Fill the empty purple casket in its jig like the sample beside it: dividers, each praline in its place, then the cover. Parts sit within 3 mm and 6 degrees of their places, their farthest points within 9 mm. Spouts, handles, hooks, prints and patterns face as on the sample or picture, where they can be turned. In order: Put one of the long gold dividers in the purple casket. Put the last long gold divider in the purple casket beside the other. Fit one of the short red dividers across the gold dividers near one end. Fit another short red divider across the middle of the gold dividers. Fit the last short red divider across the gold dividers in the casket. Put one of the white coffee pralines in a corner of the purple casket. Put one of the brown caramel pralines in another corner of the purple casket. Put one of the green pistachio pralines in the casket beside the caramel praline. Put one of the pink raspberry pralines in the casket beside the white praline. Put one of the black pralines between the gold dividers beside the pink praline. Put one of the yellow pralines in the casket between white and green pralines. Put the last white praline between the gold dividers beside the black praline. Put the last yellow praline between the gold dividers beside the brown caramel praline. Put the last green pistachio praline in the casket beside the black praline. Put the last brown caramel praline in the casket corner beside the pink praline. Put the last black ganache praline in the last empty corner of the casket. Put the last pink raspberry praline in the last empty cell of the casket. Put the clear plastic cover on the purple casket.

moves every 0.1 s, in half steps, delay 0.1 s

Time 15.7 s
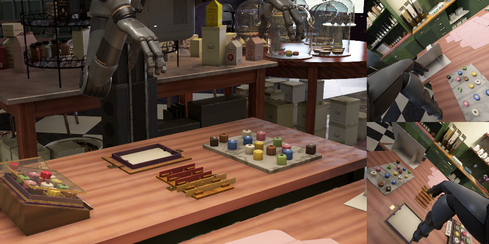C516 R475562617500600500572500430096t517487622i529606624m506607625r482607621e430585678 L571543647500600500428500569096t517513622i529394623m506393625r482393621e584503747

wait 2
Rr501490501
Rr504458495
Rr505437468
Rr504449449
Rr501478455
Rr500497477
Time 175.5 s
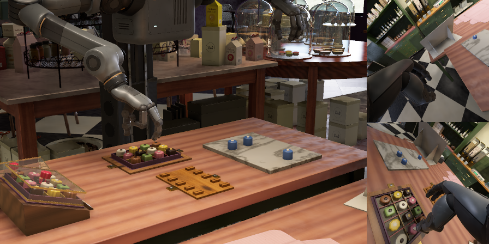C516 R470603598502600499590498457068t517504624i527589625m506590625r487540566e382523661 L590553723500600500428500569031t517477624i526429625m506429624r485428621e570491828

R404498463500510502500t500511500i499489500m500488500
R404500465500510502500t500509500i499489500m500489500
R402500465500510502500t500503500i499495500m500494500e483510530
R402500465502510502500t500502500i500496500m500496500e486510525
R404498463502510502500t500499500i500499500m500499500e492514519
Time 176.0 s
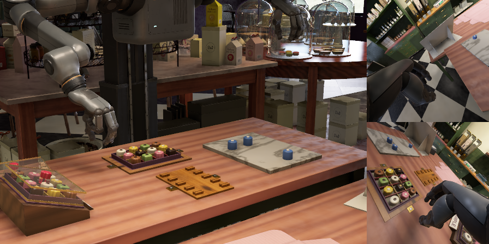C516 R446603590502600499586498449038t517519624i526573625m506573625r487540566e376524671 L590553723500600500428500569031t517477624i526429625m506429624r485428621e570491828

R404500463500512502500t500503499i500497499m500497499e494516517
R404500463500512502500t500502500i500499500m500499500e497514510
R404500465500510502500t500503500i500499500m500499500e500514504
R404498463500510500500t500506499i500497499m500498499r500500498e504514498
R404500465500510500500t500501500i500501500m500501500r500500501e507514491
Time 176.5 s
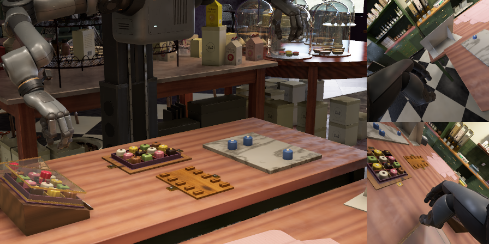C516 R419603580501600500581499441032t517521624i526570625m506570625r487540566e375529674 L590553723500600500428500569031t517477624i526429625m506429624r485428621e570491828

R406500467500510502500r500500501
R423510471500508502500
R446520479
R471524489
R491522495
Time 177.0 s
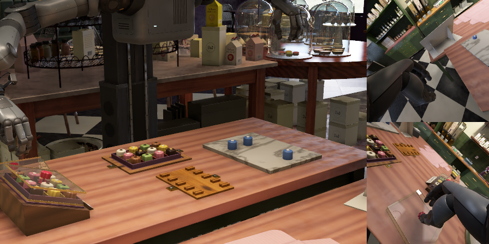C516 R394605572501600500576499434032t517523624i526571625m506571625r487540567e378534670 L590553723500600500428500569031t517477624i526429625m506429624r485428621e570491828

R500514500
hold
hold
R500500500
hold
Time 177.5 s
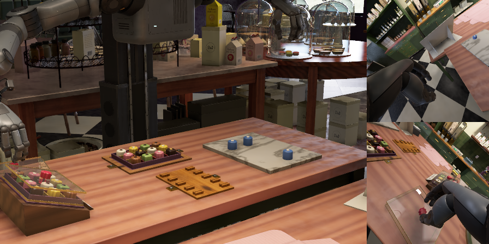C516 R393608571500600500576500434032t517523624i526571625m506571625r487540567e379536670 L590553723500600500427500569031t517477624i526429625m506429624r485428621e570491828

R500508498498500500500
R498514498
R498520500
R500520500t500503500i500497500m500497500
R500520500t500505500i500495500m500495500
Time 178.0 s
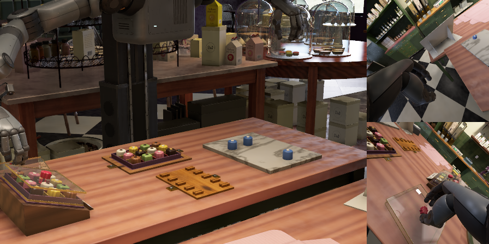C516 R393611571500600499576499434032t517523624i526571625m506571625r487540567e380537669 L590553723500600500428500569031t517477624i526429625m506429624r485428621e570491828

R500514500i500495500m500495500
R500506500t500504500i500495500m500495500
R500502500t500504500i500495500m500495500
Rt500504500i500495500m500495500
Rt500505500i499495500m500495500
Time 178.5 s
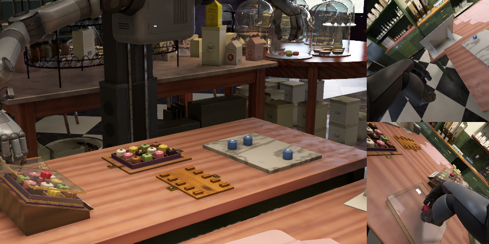C516 R393614571500600499575499434018t517528624i525563625m506563625r487540567e381539669 L590553724500600500428500569031t517477624i526429625m506429624r485428621e570490828

Rt500501500i500499500m500497500
Rt500506498i500497499m500498499r500500499
Rt501511497i500495498m500497498r500500497
Rt501515496i499494498m500495497
Rr500500497
Ri499493498m500494498r500500497
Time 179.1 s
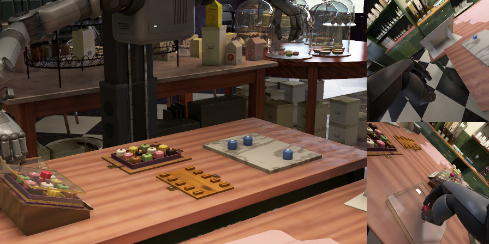C516 R393614571500600499576500434015t517530624i525561625m506561624r487540564e381539669 L590553724500600500427500569031t517477624i526429625m506429624r485428621e570491828

R500500500r500500497
R500490500r500500497
R500476500
R500454500r500501497e486468503
R502436502
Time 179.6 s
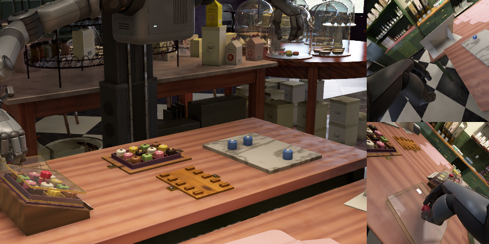C516 R393612571500600499575499434014t517530624i525561625m506561625r487540560e380538669 L590553723500600500427500569031t517477624i526429625m506429624r485428621e570491828

R511424505
R519424510r500501498
R536428515500500502500
R553438523e481474530
R572456533e485500530
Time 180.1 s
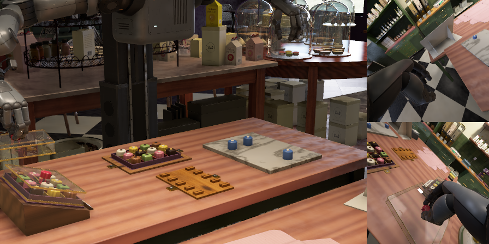C516 R396594572500600499575499434014t517530624i525561625m506561625r487542557e374527674 L590553723500600500427500569031t517477624i526429625m506429624r485428621e570491828

R584472540e489520531
R594486541500496498500e495532527
R597494543500494498500e500532516
R599498542500494498500
R599498542500494500500
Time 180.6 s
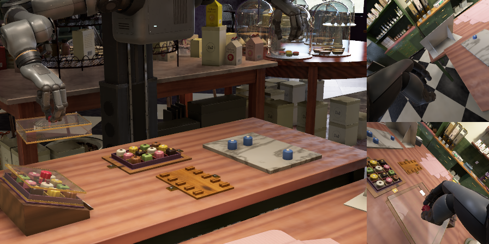C516 R420586583500600499577499436014t517530624i525561625m506561625r487542556e372531681 L590553723500600500427500569031t517477624i526429625m506429624r485428621e570491828

R599498544502494500500
R599498544502494498500
R597498543500494498500
R597500543500494500500e508488475
R595500543500494500500e511486469
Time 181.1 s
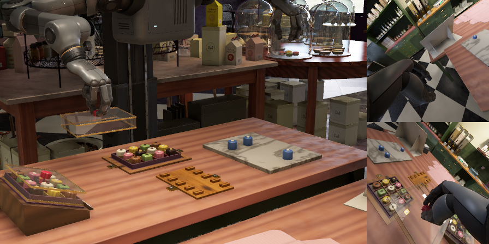C516 R444585593500600499580499440014t517530624i525561625m506561625r487542556e373531679 L590553723500600500427500569031t517477624i526429625m506429624r485428621e570491828

R593506543500494498500
R582520536500494498500
R567534530500494498500
R548546521
R529554513500498500500
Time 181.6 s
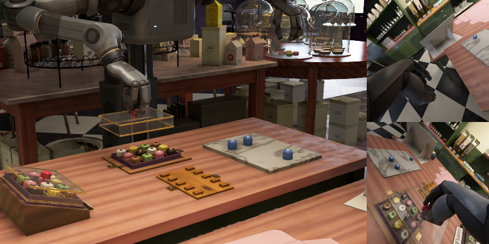C516 R470589605500600499584499445014t517530624i525561625m506561625r487542556e377529670 L590553723500600500427500569031t517477624i526429625m506429624r485428621e570491828

R517554508500498500500
R509548505500498498500
R502538502
R500526502
R500512500
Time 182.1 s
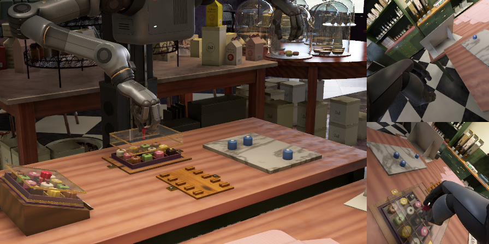C516 R475603607501600499584499446014t517530624i525561625m506561625r487542556e380534667 L590553723500600500428500569031t517477624i526429625m506429624r485428621e570491828

hold
hold
hold
R499500508
R496502517
R495510515
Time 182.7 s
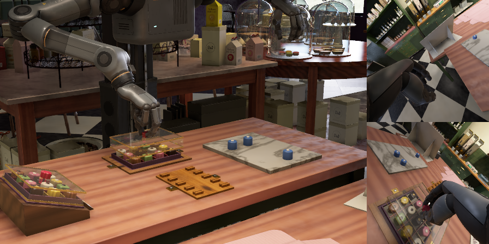C516 R475604607501600499584499446014t517530624i525561625m506561625r487542556e380535667 L590553723500600500427500569031t517477624i526429625m506429624r485428621e570491828

R497516510500498500500t503513496r500501500
R499518506
R500514502
R500508498
R500502500
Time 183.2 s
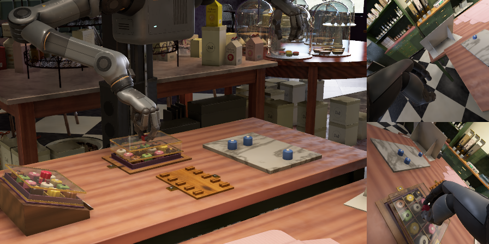C516 R474608610501600499585499447014t518531623i525562625m506560625r486543556e380537669 L590553723500600500428500569031t517477624i526429625m506429624r485428621e570491828

hold
Rt500513496
hold
R498500498498494500500
R498500498498488500500
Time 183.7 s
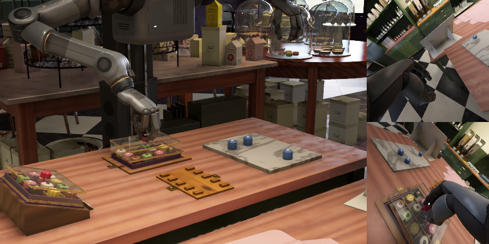C516 R474608610501600499585499447014t518531623i525562625m506560625r486543556e380537669 L590553723500600500427500569031t517477624i526429625m506429624r485428621e570491828

R500500498500490500500
R500502500
R500506500
R500508500
R500506500
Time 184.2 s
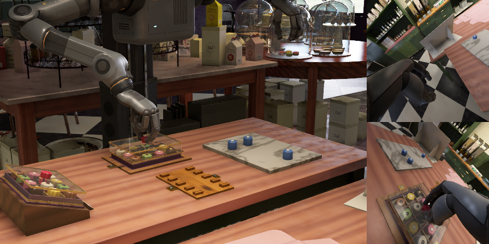C516 R474609610501600499588499452014t517531623i525562625m506561625r486543556e380535667 L590553723500600500427500569031t517477624i526429625m506429624r485428621e570491828

R500508500
R500512500
R498514500
R498514500
hold
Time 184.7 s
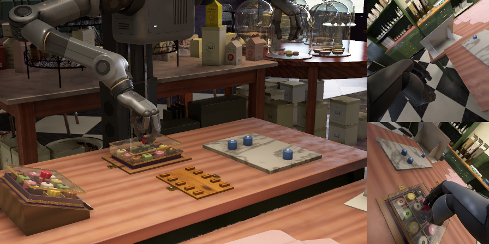C516 R474610610501600498588498452014t517531623i525561625m506560625r486543556e380536667 L590553724500600500428500569031t517477624i526429625m506429624r485428621e570491828

hold
R498508500
R498504500
R498498500
R498494500
R500492500
R500492502e498488498
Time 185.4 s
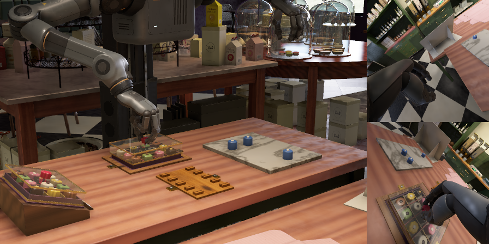C516 R474609609501600499588499452014t517531623i525561625m506560625r486543556e380535667 L590553723500600500428500569031t517477624i526429625m506429624r485428621e570491828

R500496502
R500500500
hold
hold
hold
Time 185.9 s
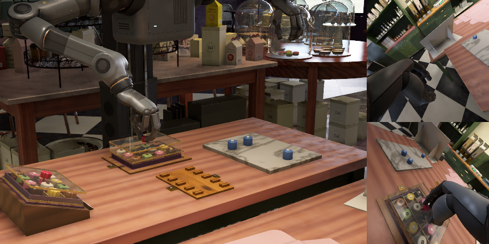C516 R474609610501600499588499452014t517531623i525561625m506560625r486543556e380534667 L590553723500600500427500569031t517477624i526429625m506429624r485428621e570491828

R500500502498504498500
R500498502498506498500
R500500502
R502504500
R500508500
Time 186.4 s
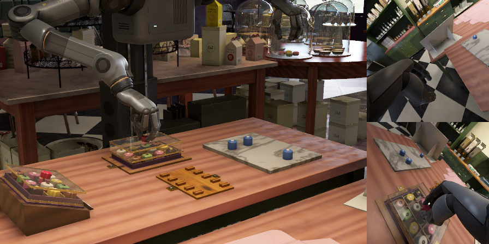C516 R474609610502600498587498450014t517531623i525561625m506560625r486543556e380536668 L590553723500600500428500569031t517477624i526429625m506429624r485428621e570491828

R500506500
R500506500
R500508500
R500510500
R500510500
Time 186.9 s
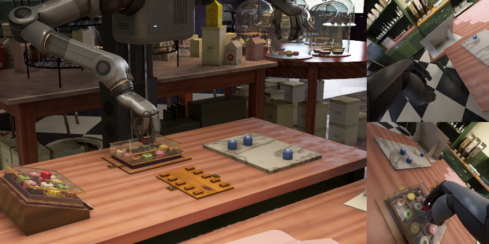C516 R474610610502600498587497450014t517531623i525561625m506560625r486543556e380537668 L590553723500600500428500569031t517477624i526429625m506429624r485428621e570491828

hold
hold
Rt500513497m500494497
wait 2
R498508500
R500514500
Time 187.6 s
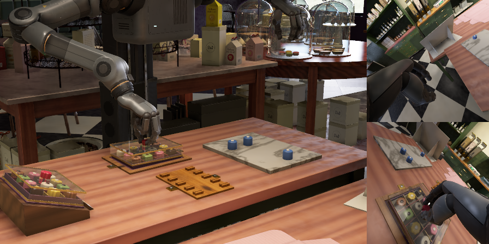C516 R475611610501600498587498450014t517531624i525561625m506560624r486543556e380537668 L590553724500600500428500569031t517477624i526429625m506429624r485428621e570491828

R500516500
R500518500
R500520500
R498520502
R498522502
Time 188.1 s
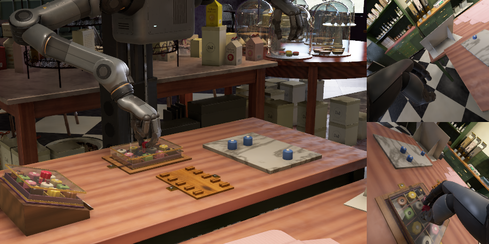C516 R475613610502600498587498450014t517531624i525561625m506561624r486543556e381539668 L590553724501600500428500569031t517477624i526429625m506429624r485428621e570490828

R498522500500500500500
hold
hold
R498516500t501507498i500496499m500497499
R498510500t501500500i500499500m500499500
R498504500t500499500i500501500m500501500
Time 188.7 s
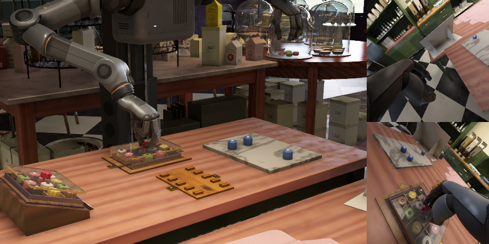C516 R475613610501600498587498450014t517531623i525561625m506561625r486543556e381539668 L590553724500600500428500569031t517477624i526429625m506429624r485428621e570491828

R498502502t500498500i500502500m500502500
R498500502t500498500i500503500m500503500
Rt500497500i500503500m500503500
Rt500491500i501508500m500510500r500498504
Rt500489500i501509500m500510500r500497506
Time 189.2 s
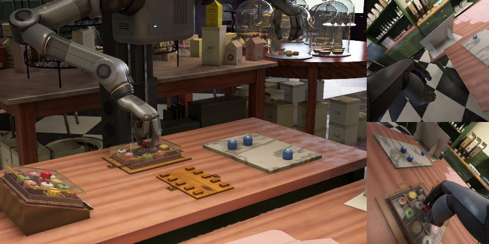C516 R474613610501600498587498450021t517527623i525565625m506565625r486543556e380538668 L590553724500600500427500569031t517477624i526429625m506429624r485428621e570491828

Rt500490500r500498507
Rt500493500r500499506
Rr500500504
R500498500
R500490500r500500501
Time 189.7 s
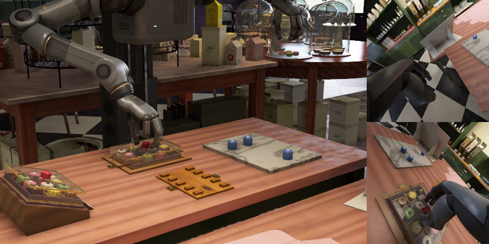C516 R474613610501600498587498450042t517515623i526574625m506574625r487540566e380538669 L590553723500600500427500569031t517477624i526429625m506429624r485428621e570491828

R500478500t500503500r500500501
R498460498t500504500
R492444497t500504500
R477434490
R460434486
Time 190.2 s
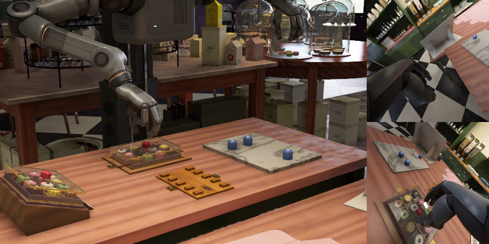C516 R473603609502600498587497450039t517519624i526574625m506574625r487540567e379533669 L590553723500600500428500569031t517477624i526429625m506429624r485428621e570491828

R442440478
R429448471e476488541
R431458469e482520542
R441464474e489534535
R458474482e496530522
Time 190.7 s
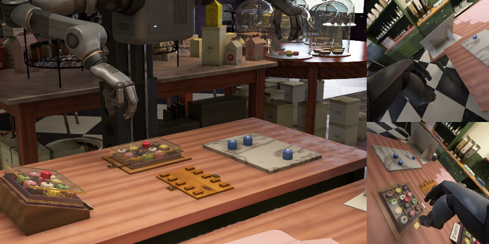C516 R458589603502600497586497450038t517519624i526574625m506574625r487540567e373527677 L590553723500600500428500569031t517477624i526429625m506429624r485428621e570491828

R475486490e499524514
R489494495
hold
hold
hold
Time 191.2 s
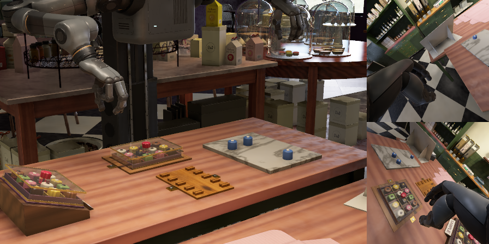C516 R452585601502600498586497450038t517519624i526574625m506574625r487540567e372532681 L590553723500600500427500569031t517477624i526429625m506429624r485428621e570490828

hold
hold
hold
hold
hold
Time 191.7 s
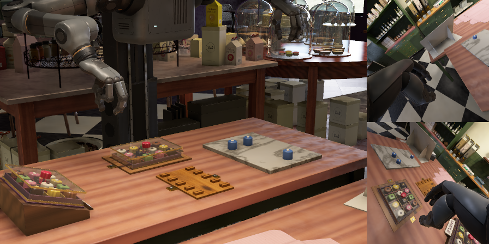C516 R452585601501600498586498450038t517519624i526574625m506574625r487540567e372532681 L590553723500600500427500569031t517477624i526429625m506429624r485428621e570490828

done
